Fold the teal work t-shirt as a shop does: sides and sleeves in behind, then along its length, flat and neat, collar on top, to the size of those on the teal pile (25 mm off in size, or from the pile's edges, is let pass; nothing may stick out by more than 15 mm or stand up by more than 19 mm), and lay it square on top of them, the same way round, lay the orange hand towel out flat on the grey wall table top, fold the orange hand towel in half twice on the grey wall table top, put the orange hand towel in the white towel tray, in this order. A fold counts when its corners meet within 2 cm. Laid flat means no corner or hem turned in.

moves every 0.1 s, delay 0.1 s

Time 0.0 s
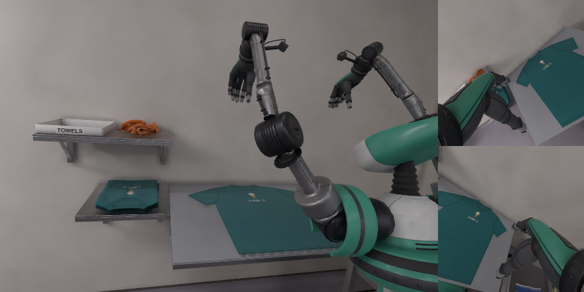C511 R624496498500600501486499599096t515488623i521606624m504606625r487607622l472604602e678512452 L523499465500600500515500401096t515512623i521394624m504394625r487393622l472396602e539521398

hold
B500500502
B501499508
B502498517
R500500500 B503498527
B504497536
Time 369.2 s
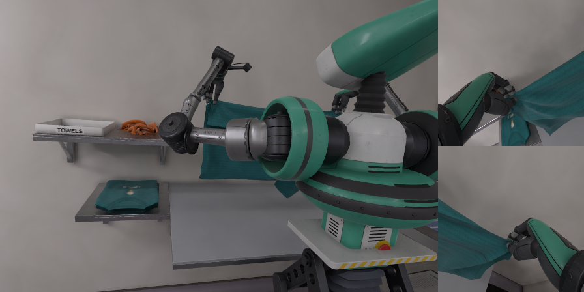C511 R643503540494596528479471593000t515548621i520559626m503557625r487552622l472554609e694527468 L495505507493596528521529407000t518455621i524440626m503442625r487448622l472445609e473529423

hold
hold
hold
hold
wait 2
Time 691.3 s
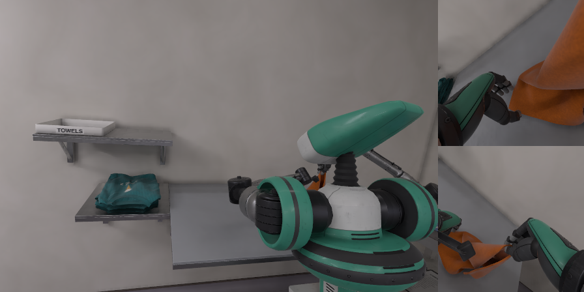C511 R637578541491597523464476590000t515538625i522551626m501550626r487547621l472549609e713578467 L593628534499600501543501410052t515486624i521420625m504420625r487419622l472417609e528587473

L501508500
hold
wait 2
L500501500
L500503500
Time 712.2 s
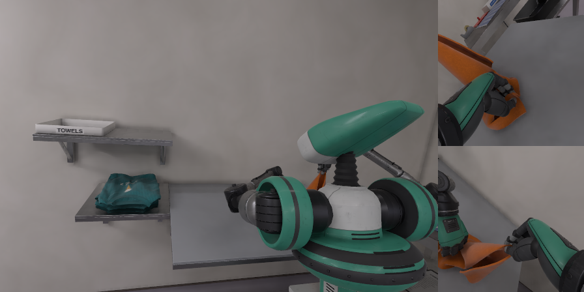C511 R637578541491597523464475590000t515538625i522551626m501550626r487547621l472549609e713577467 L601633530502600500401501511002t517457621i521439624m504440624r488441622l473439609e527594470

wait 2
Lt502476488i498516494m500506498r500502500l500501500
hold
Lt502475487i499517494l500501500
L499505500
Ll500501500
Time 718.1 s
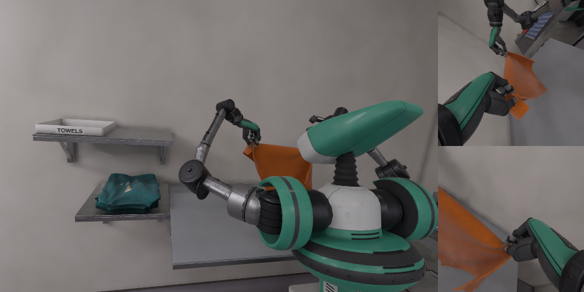C511 R612546532494596529479471593000t515538625i522551626m501551626r487547621l472549609e686561490 L540549515516594529405523478001t515456622i522439625m504441624r487444622l473443609e486569447

hold
hold
hold
hold
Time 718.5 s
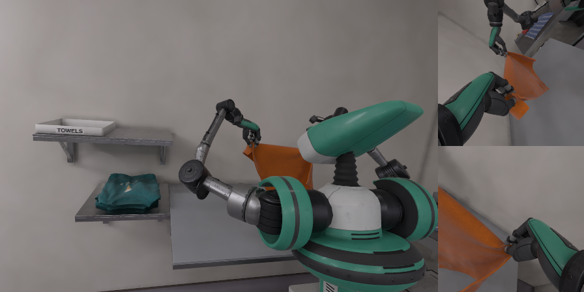C511 R612546532494596529479471593000t515538625i522551626m501551626r487547621l472549609e686561490 L540549515516594529405523478001t515456622i522439625m504441624r487444622l473443609e486569447

hold
hold
hold
hold
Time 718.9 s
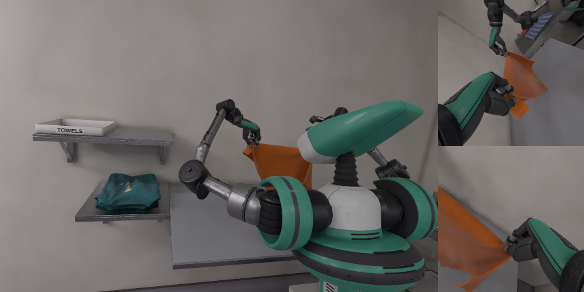C511 R612546532494596529479471593000t515538625i522551626m501551626r487547621l472549609e686561490 L540549515516594529405523478001t515456622i522439625m504441624r487444622l473443609e486569447

R500503500 L500502500
R500506500 L500506501
R500513501 L499513502501499499500
R500517503 L498518504
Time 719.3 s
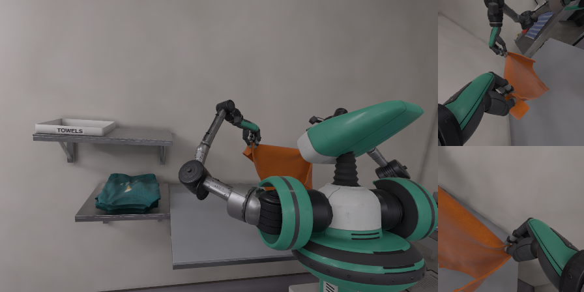C511 R612548532494596529479471593000t515538625i522551626m501551626r487547621l472549609e687562490 L540550515516594529405523478001t515456622i522439625m504441624r487444622l473443609e486570447

R499522505 L498521507
R499521509 L497520511
R498519514 L497517516501500501500
R497514519 L496513522
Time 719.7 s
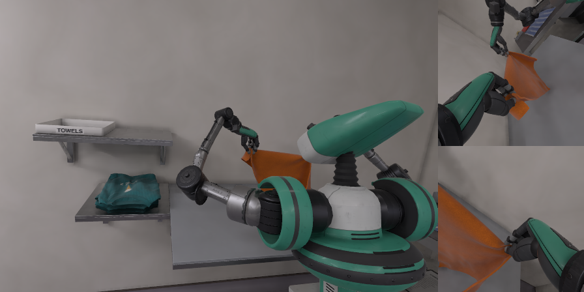C511 R611556534494596529479471593000t515538625i522551626m501551626r487547621l472549609e689567489 L539558518517594530406524477001t515456622i522439625m504441624r487444622l473443609e484574446

R495510524501500500500 L495509527502499502500
R494509528 L494508530502499503500
R494509530502500501500 L495508530502499504500
R494509530e494503504 L495509529502499504500
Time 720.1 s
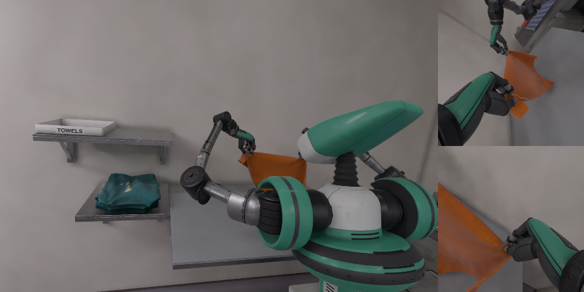C511 R609560543494595529479470593000t515538625i522551626m501551626r487547621l472549609e687569491 L537563529514594532405522477001t515456622i522439625m504441624r487444622l473443609e488575450

R495511528 L495511526503498503500
R495511525502500500500 L495513524503498503500
R495514523 L496515523502497503500e506498505
R495516522502500500500 L496516522502497502500
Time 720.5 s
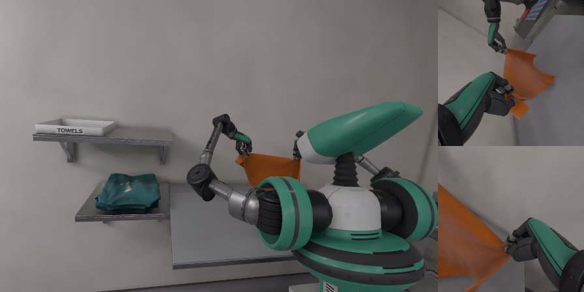C511 R607565555493595530479469593000t515538625i522551626m501551626r487547621l472549609e684571492 L534567540509593535405518476001t515456622i522439625m504441624r487444622l473443609e493574455

R496517522502500501500 L496517521502496502500
R496518521502500501500 L496519521502496502500
R496519521502500501500 L496519521502496502500
R496520520503500500500 L496519520502496502500
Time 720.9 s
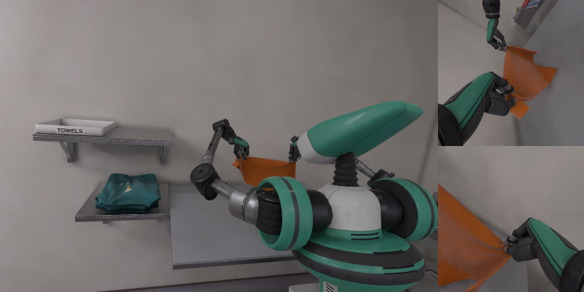C511 R605572564492594532479467592000t515538625i522551626m501551626r487547621l472549609e682574493 L532575549505593537405516472001t515456622i522439625m504441624r487444622l473443609e495574457

R496520519 L496520520502496502500
R496520519502500500500 L496520519502496502500
R496520519502500501500 L497520519503496502500
R496520519503500501500 L497519519503496502500
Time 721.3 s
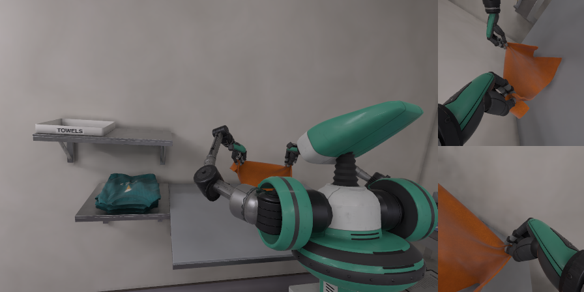C511 R603580572492593535479464591000t515538625i522551626m501551626r487547621l472549609e680578494 L530583557501592539406514468001t515456622i522439625m504441624r487444622l473443609e498576460

R497520518e496506501 L497519518503497502500
R497520518502500501500 L497520517503497502500
R497520517502500501500 L497521517503496502500
R496522517503500500500 L497521517503496502500
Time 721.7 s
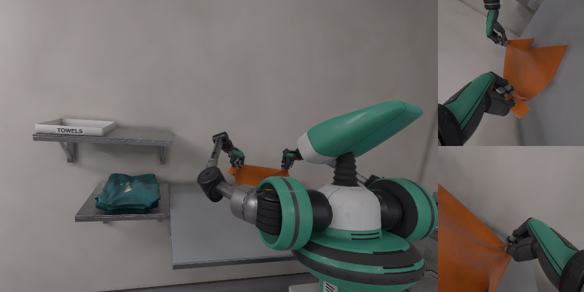C511 R601588580491592537479462590000t515538625i522551626m501551626r487547621l472549609e677581495 L529591565496591542408513464001t515456622i522439625m504441624r487444622l473443609e501578462

R497521517503501500500 L497521517503496502500
R497522516 L497521516503496502500
R497522516502500501500 L497521515503496502500
R497522516503500501500 L497521515503496502500
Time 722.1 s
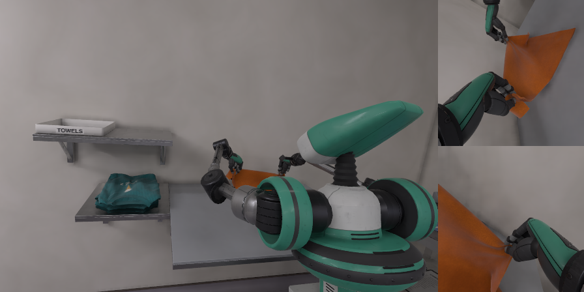C511 R599597588491591540480459589000t515538625i522551626m501551627r487547621l472549609e674585496 L527600572492589545409512460001t514456622i522440625m504441624r487444622l473443609e505581464

R497523515 L498522515504496503500
R497522515502500500500 L498521515504496503500
R497523514503500500500e492506501 L498521514503496503500
R498522513 L497521512503496502500
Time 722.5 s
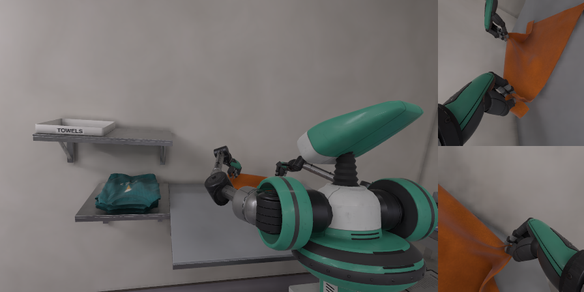C511 R598606594490590542480457588000t515538625i522551626m501551627r487547621l472549609e670589496 L526608578486587548411510455001t514456622i522440625m504441624r487444622l473443609e508584466

R498519511502500501500 L499518510502496502500
R498515509 L498514508502496502500
R499510506502500500500 L500509506
R500506503 L499506503501499501500
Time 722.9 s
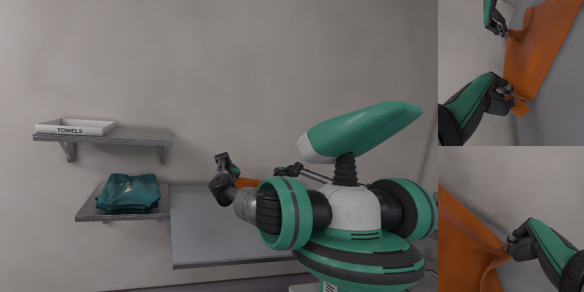C511 R596614599489589544480455587000t515538625i522551626m501551627r487547621l472549609e667591496 L525616583481585549413509451001t514456622i522440625m504441624r487444622l473443609e512585467

L500502501
R500500500
hold
hold
hold
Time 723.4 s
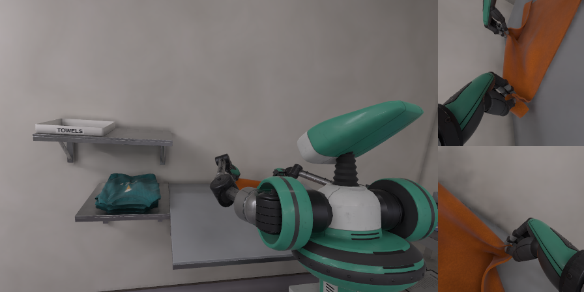C511 R596616600490589545480454586000t515538625i522551626m501551627r487547621l472549609e666592496 L525618584480584550414509451001t514456622i522440625m504441624r487444622l473443609e513586468

Rt504532485i497481491m504490494r500501501
Rt502520492i498490495m503495496r500505501l500504501
Rt501505498i499502499m502502498r500507500l500506500
Rt500499500i499504499m500504498r500507500l501506500
Rt500498500i499503499r500506500l500506500
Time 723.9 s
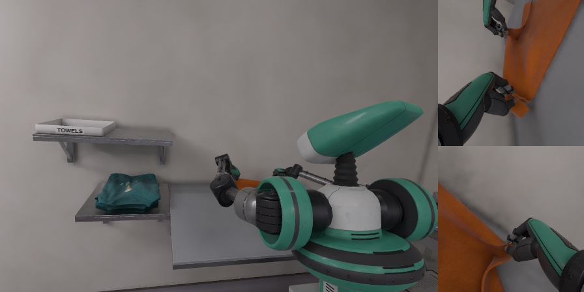C511 R596616600490589545480454586001t515539624i522555626m504555626r487552622l472554609e666592496 L524618584480584550414509450001t514456622i522440625m504441624r487444622l473443609e513586468

Ri499501499m501502499
Rt500495500i499505499m500505499r500506500l500507500
R501500500t500493500i500507499m500506500r500506500l500507500
R503499500r500506500
